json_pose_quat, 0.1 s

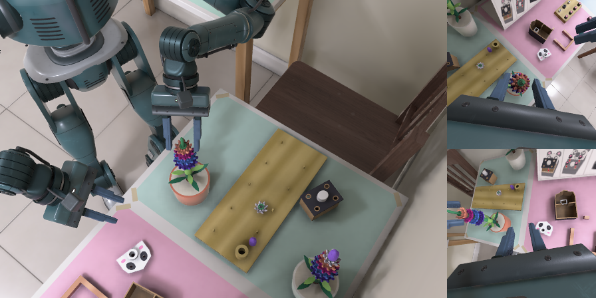R 549 -142 225, 34 51 -79, 63 -75 -21, 30. L 507 45 233, 43 -33 -84, -61 -79 0, 47. Camera 942 -131 1041, -41 26 -88, 56 83 -2
{"right": {"position": [0.549, -0.142, 0.225], "rotation": [0.198, -0.901, -0.292, -0.254], "gripper": 0.030}, "left": {"position": [0.507, 0.045, 0.233], "rotation": [0.089, 0.907, -0.310, 0.270], "gripper": 0.047}}

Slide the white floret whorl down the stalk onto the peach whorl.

{"left": {"position": [0.502, 0.049, 0.237]}}
